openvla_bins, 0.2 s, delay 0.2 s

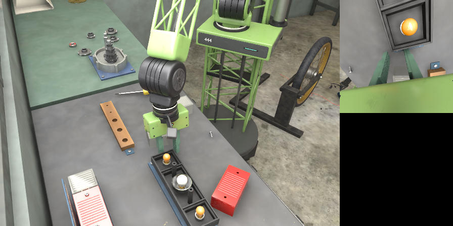R -2 115 838, 6 84 54, -90 28 -33, 36. Base. Camera 1566, 0 -77 -64

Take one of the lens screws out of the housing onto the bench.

129 130 128 128 128 128 88 128 128 128
